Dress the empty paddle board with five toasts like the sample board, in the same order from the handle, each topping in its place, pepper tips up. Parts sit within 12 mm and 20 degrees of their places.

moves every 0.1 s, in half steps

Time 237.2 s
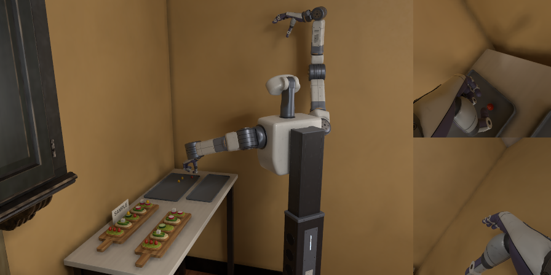C515 R609481781443572539442431544096t515488623i521606624m504606625r487607622l472604602e657544761 L471711815499600500578501438015t517474606i517432607m506457574r490460566l479461559e480642719

hold
L502516498500502498500
L503530495
L503538495500502498500
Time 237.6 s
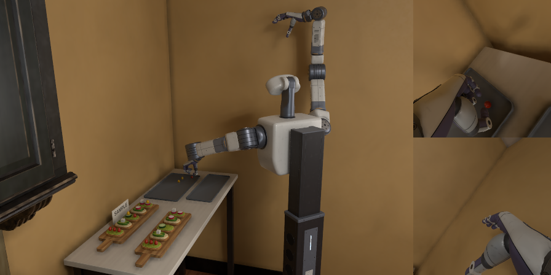C515 R609481781443572539442431544096t515488623i521606624m504606625r487607622l472604602e657544761 L471714814500600500578500437015t517474606i517432607m506457574r490460566l479461559e481643718

L502534498e507510503
L500530498e507508503
L500522500t500495500i500505500e507508503
Le502502502
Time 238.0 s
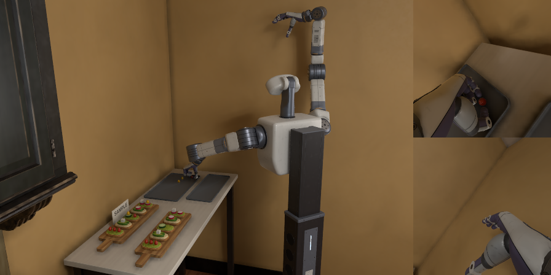C515 R609481781443572539442431544096t515488623i521606624m504606625r487607622l472604602e657544762 L471720814501600500577499437013t517473606i517433607m506457574r490460566l479461559e482645719

Li500505500
Li501505500
Lt500499500i501505500
Lt500498500i501505500
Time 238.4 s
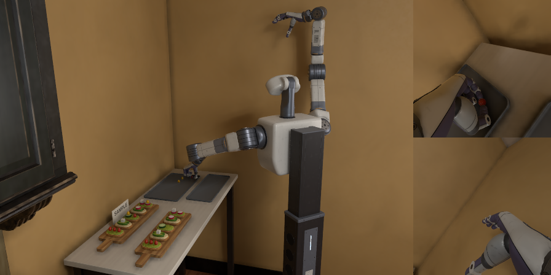C515 R609481781443572539442431544096t515488623i521606624m504606625r487607622l472604602e657544761 L471720814500600500577499437005t517469607i518440608m506457574r490460566l479461559e482645719

Lt500497500i500505500
Lt500500499i500501499r500500499
Lt500498498i500503498m500500498r500500497l500500498
Lm500500497l501500497
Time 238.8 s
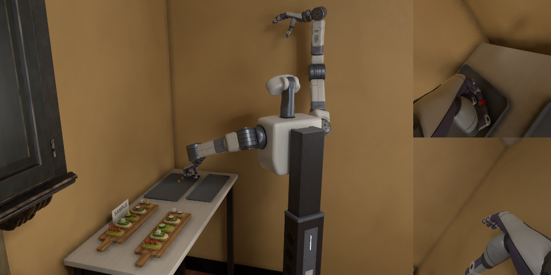C515 R609481781443572539442431544096t515488623i521606624m504606625r487607622l472604602e657544761 L471720814500600500577499437004t517468606i518441608m506457572r490460564l479461558e482645719

Lt501496499i501504499m500500497r500500497
Lm500500497r500500497l501499497
Li501504498m500500497r500500497
L500494500m500500497r500500497l500500498
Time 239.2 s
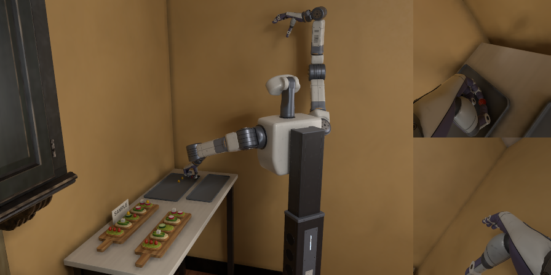C515 R609481781443572539442431544096t515488623i521606624m504606625r487607622l472604602e657544761 L471720814500600500577499437003t518467606i519441608m506457569r490460561l479460555e482645719

L500484500m500500497r500500497l500500498
L500468500
L500456500m500499498r500499498l500499499
L499432496500494500500
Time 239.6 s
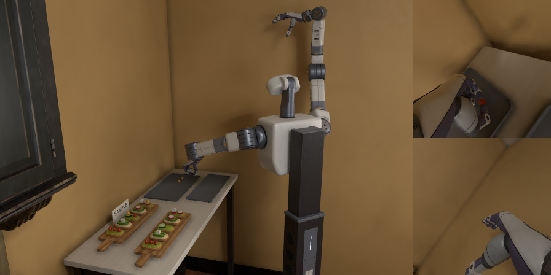C515 R609481781443572539442431544096t515488623i521606624m504606625r487607622l472604602e657544761 L471713814500600500578500437003t518467606i519441608m506456565r490459558l479460553e480643718

L497414486500488500500
L494410452500480500500m500499499r500499499l500499499
L490422416500472500500e452462439
L486452384500468500500e450472421
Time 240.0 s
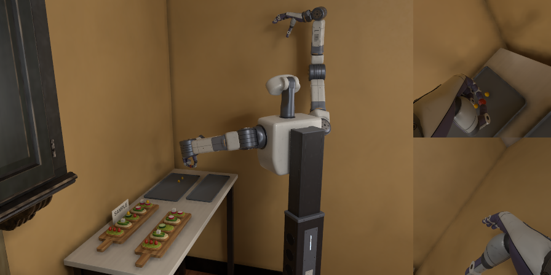C515 R609481781443572539442431544096t515488623i521606624m504606625r487607622l472604602e657544761 L470696803500600501586500450004t518467606i519441608m506455564r490458557l478459552e473636711

L482478369500468498500e454482408
L483500361498468498500e460490400
L483504361498468498500e467488401
L483504363498468498500
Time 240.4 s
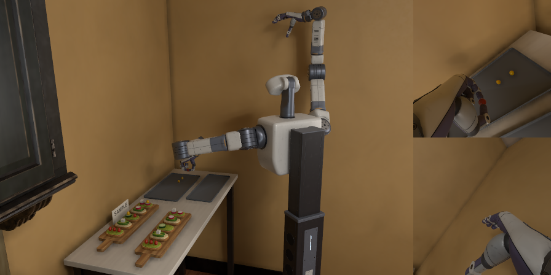C515 R609481781443573539442431544096t515488623i521606624m504606625r487607622l472604602e657544761 L466695776500600501595500470004t518467606i519441608m506455564r490458557l478459552e465633692

L483502363498468498500
L483502361498468500500
L485504360498468500500
L485504360498468498500
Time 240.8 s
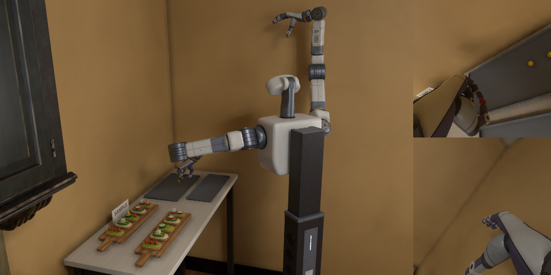C515 R609481781443572539442431544096t515488623i521606624m504606625r487607622l472604602e657544761 L463695748500600501600500491004t518467606i519441608m506455564r490458557l478459552e462629671

L483502363498468498500
L483502363498468498500
L484500364498468500500
L484500364500468500500
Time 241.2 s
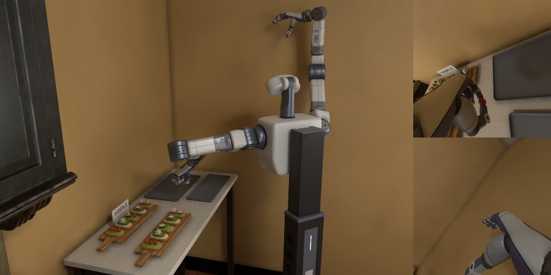C515 R609481781443572539442431544096t515488623i521606624m504606625r487607622l472604602e657544761 L460695724500600500599500511004t518467606i519441608m506455564r490458557l478459552e463622650

L483500363500468500500
L483500363498468498500
L484500364498468498500e544442411
L485502364500470500500
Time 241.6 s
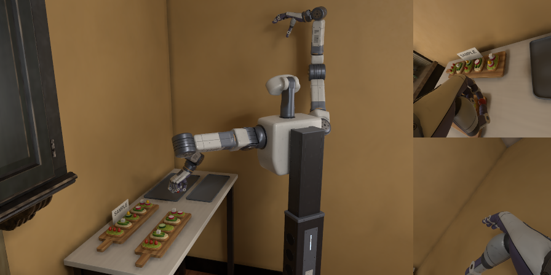C515 R609481781443572539442431544096t515488623i521606624m504606625r487607622l472604602e657544761 L456695693500600500594499535004t518467606i519441608m506455564r490458557l478459552e471610631

L484500364500470500500
L485500364498468500500
L484500364498468500500
L483504363500468500500
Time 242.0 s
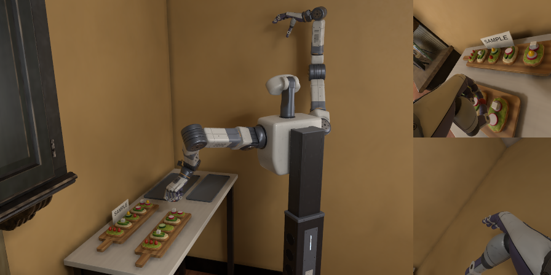C515 R609481781443572539442431544096t515488623i521606624m504606625r487607622l472604602e657544762 L453695666500600500584500554004t518467606i519441608m506455564r490458557l478459552e483597617

L484508364500468500500e561458452
L484520368500468500500
L484530377500470500500
L486534395498474500500
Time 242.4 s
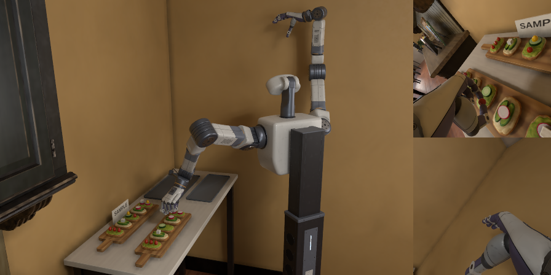C515 R609481781443572539442431544096t515488623i521606624m504606625r487607622l472604602e657544762 L450699643500600501572499569004t518467606i519441608m506455564r490458557l478459552e493591609

L491532420498480498500
L495520456
L499508484500496500500
L500500498
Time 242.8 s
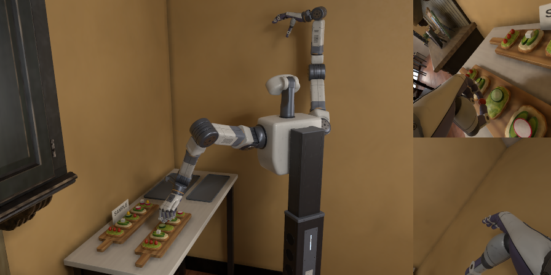C515 R609481781443573539442431544096t515488623i521606624m504606625r487607622l472604602e657544762 L449703632501600500565499576004t518467606i519441608m506455564r490458557l478459552e494590608

hold
hold
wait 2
L498500502
hold
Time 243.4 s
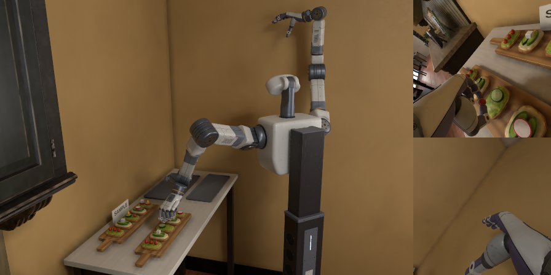C515 R609481781443572539442431544096t515488623i521606624m504606625r487607622l472604602e657544762 L449703632500600500565500576004t518467606i519441608m506455564r490458557l478459552e494590608

hold
hold
L505512497
L509526494
L509534496
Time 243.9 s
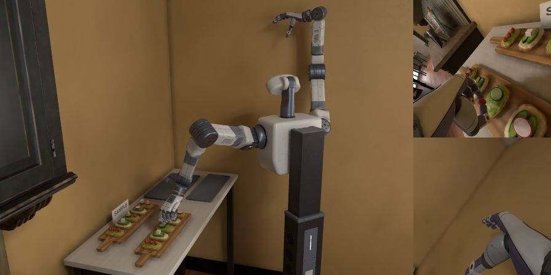C515 R609481781443572539442431544096t515488623i521606624m504606625r487607622l472604602e657544762 L450706631500600500565500576004t518467606i519441608m506455564r490458557l478459552e493592609

L506532499
L502526498
L500520498t499498499
L500510500t500499500i500501500
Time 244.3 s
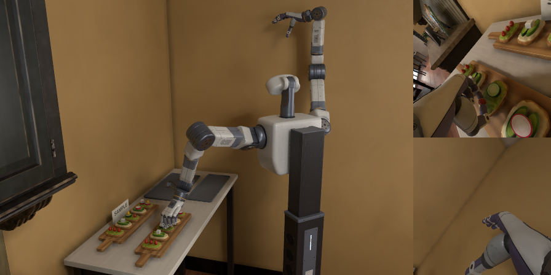C515 R609481781443573539442431544096t515488623i521606624m504606625r487607622l472604602e657544762 L450711631500600500565500576004t518467606i519441608m506455564r490458557l478459552e490595610

Lt500501500i500499500
Lt501504500i500497500
Lt500505500i499495499
Lt500506501i499494500m500501504r500501504l500500502
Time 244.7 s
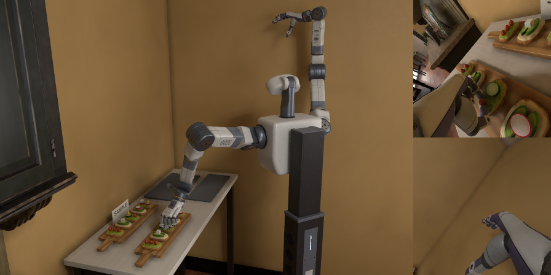C515 R609481781443572539442431544096t515488623i521606624m504606625r487607622l472604602e657544762 L450711631500600500565500576009t518471607i518438608m506455564r490458557l478459552e489595610

Lt499502500i499496500m500501507l500500503
Lm500501507l500502505
Lm500500505r500500502l500501503
L500494500m500500503r500500502
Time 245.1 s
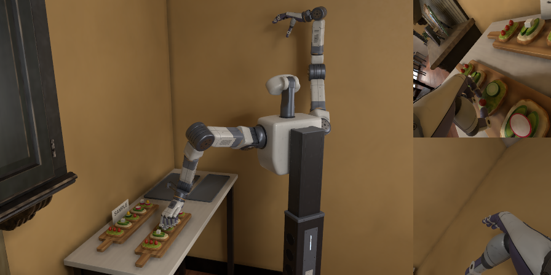C515 R609481781443572539442431544096t515488623i521606624m504606625r487607622l472604602e657544762 L450711631500600500565500576013t517473607i517434608m506456572r490459561l478460556e489595610

L500484500t500499500r500500502l500500502
L500470500m500500501r500500502
L501456504t500501500i500498500r500500502
L500440520500504500500r500500502l501500501e533472483
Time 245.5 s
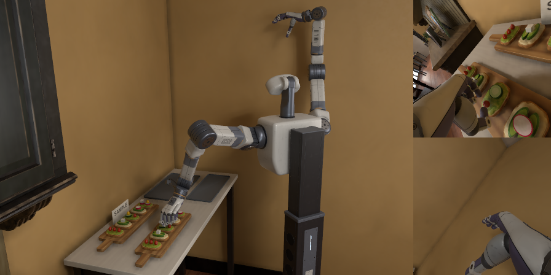C515 R609481781443573539442431544096t515488623i521606624m504606625r487607622l472604602e657544762 L450706631500600500565500576013t517473607i517433608m506456574r490459564l478460558e493592609

L499430545500510500500t500502500r500501502l501501501
L500444586500518500500
L501470618500524500500
L499490639500526500500
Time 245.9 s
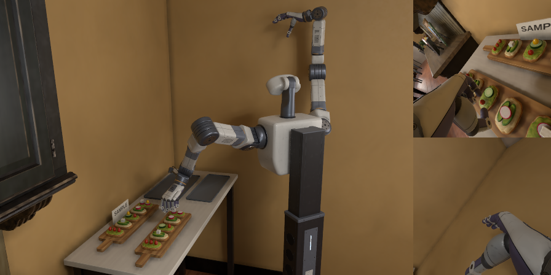C515 R609481781443572539442431544096t515488623i521606624m504606625r487607622l472604602e657544762 L450695647500600500573500568015t517474607i517432608m506456574r490460566l479461559e493590609

L497498642500526500500
L497502642500526500500
L501502639500526500500
L502500643500528500500
